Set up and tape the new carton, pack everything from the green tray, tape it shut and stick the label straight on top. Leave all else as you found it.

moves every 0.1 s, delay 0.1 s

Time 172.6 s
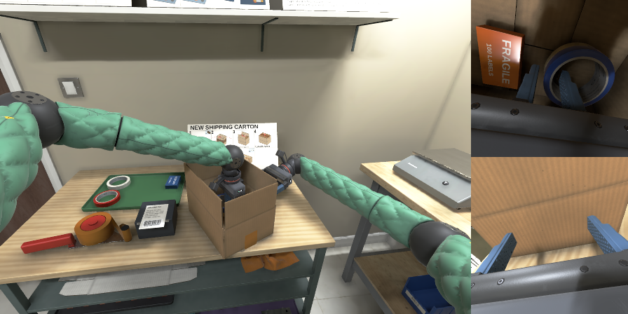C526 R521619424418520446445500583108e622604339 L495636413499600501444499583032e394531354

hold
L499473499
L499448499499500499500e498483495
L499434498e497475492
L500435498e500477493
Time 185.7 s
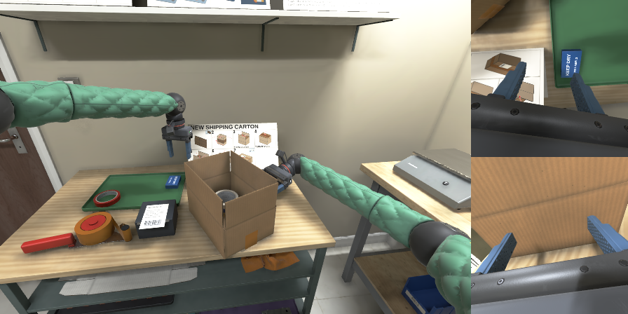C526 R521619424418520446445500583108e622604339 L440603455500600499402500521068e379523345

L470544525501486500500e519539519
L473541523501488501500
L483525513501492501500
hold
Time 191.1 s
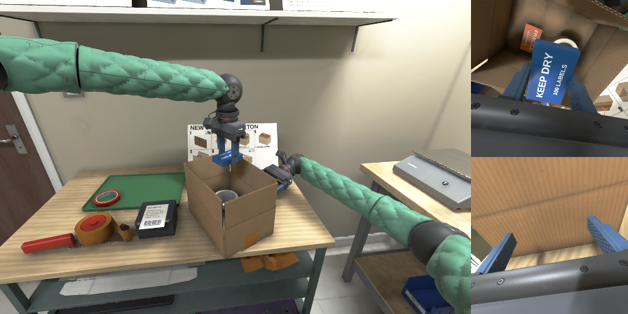C526 R521620424418520446445500583108e622604340 L496581406500600500436500577053e387503342

L523529479500509499500e519517516
L514541487e514523516
L504550494e510529517
L500554498e509532517
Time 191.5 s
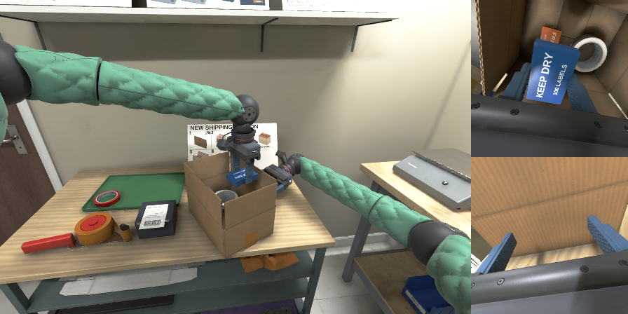C526 R521620425418520446445500583108e621604340 L506595399500600500444500583053e393506346

L499557499e509534517
L499556499500500500500e510534516
L499556498e512535516
L499554498e511536515
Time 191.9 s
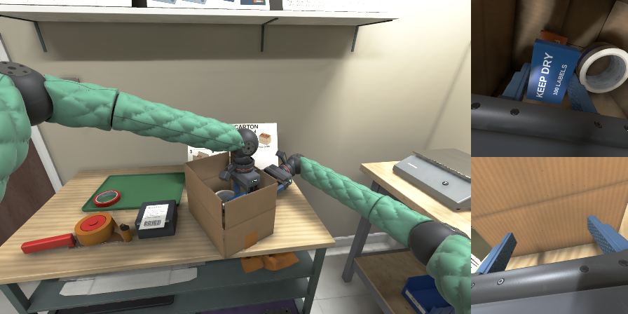C526 R521620424418520446445500583108e622604340 L506620398500600500444500583053e396517351

L499540499e508529511
L499525499500500500514e507521508
L499510499
hold
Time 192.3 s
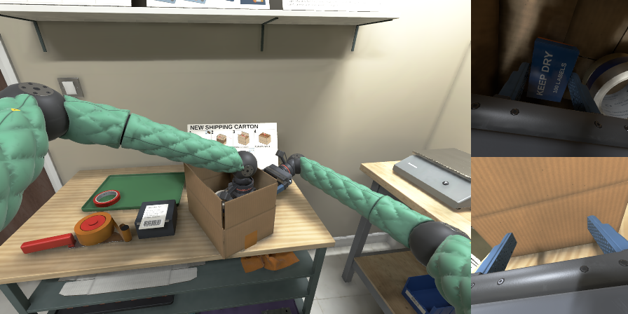C526 R521620424418520446445500583108e622604339 L506636398500600499444501583067e398527355

hold
hold
L499499499
hold
hold
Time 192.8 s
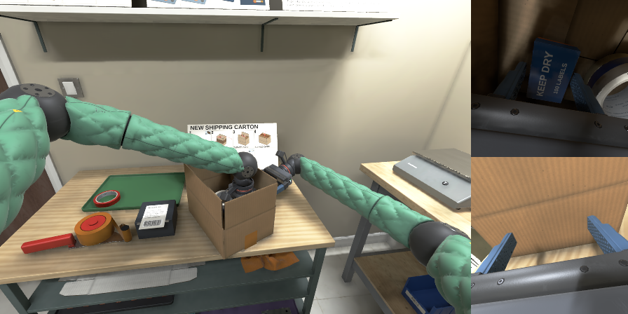C526 R521620424418520446445500583108e622604340 L506636398500600499444500583067e399527355

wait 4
L498499499
hold
hold
hold
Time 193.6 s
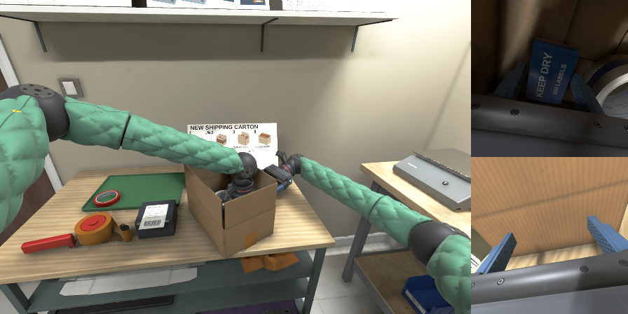C526 R521620424418520446445500583108e622604340 L505636398500600499444500583067e398527355

L500472499
L500447499501500499500e496480493
L499434499e495473490
L499433499e497475490
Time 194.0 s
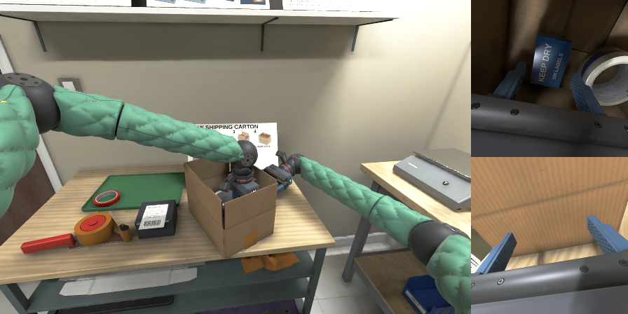C526 R521620424418520446445500583108e622604339 L506623398500600500444500583067e397522353

L498434500e498478491
L498438500500499500464e499480492
L493442501e496482491
L485450502e491487490
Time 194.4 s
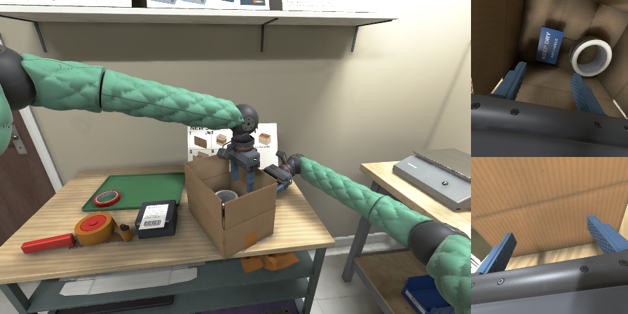C526 R521620425418520446445500583108e622604340 L505596399501600501443500582064e393509347

L468464506500499500500e480495489
L453479509500498500500e470503488
L442490512500498500500e464509487
L438494513500498500500e463512486
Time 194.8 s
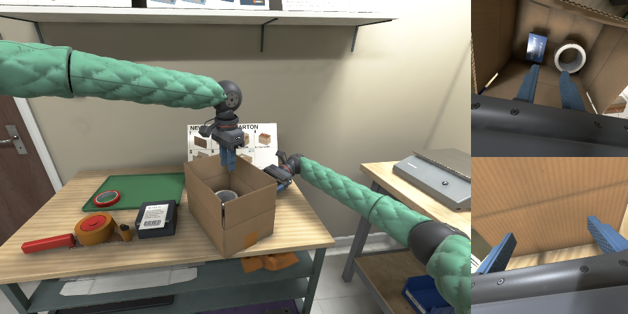C526 R521620425418520446445500583108e621604340 L490583402501600501442500581031e383504341

L438498513500498500500e466514486
L438500513500498501500e467515486
L438503513500498501500e469516486
L439505513500497500500e471517487
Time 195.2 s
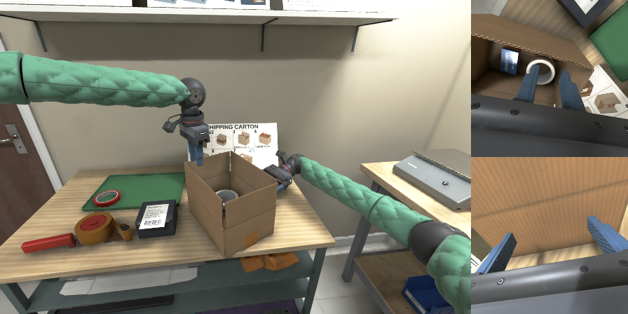C526 R521620424418520446445500583108e622604340 L465583408500600500440500580031e367507332

L440508513500497500500e474518488
L440510513e476519489
L441514512500498501500e479519490
L443518512500497501500e482519492
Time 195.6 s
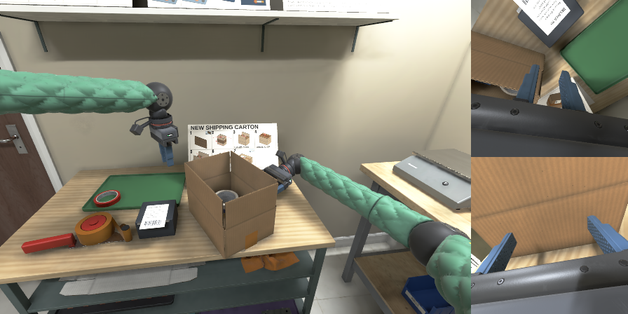C526 R521620425418520446445500583108e622604340 L439587414501600500437500578031e353513324

L444521512e484520493
L444523512500498500500e485521494
L445525512500498500500e487522496
L446525512501498500500e489521497
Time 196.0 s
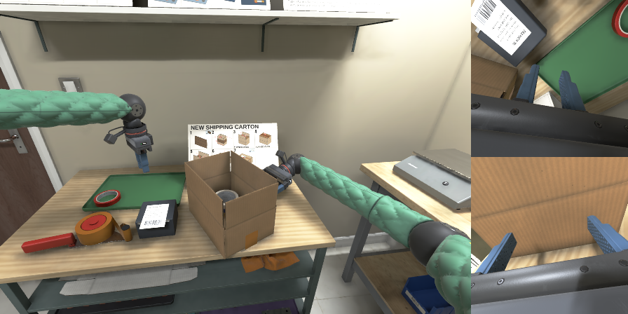C526 R521620425418520446445500583108e622604340 L416597420501600500434501575031e343521317

L446529511501498501500e491521498
L449529511501498501500e494521501
L451530511500498501500e497521504
L449532511500498500500e498521505
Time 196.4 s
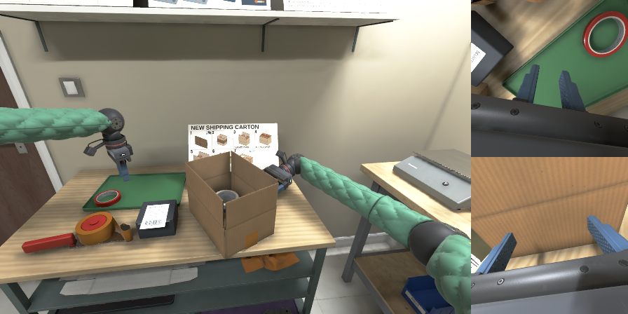C526 R521620425418520446445500583108e623604340 L393610425501600500432500574031e337528313

L449533511500498500500e499522506
L451531510e501521508
L470518506501498501500
L489505502501499501500
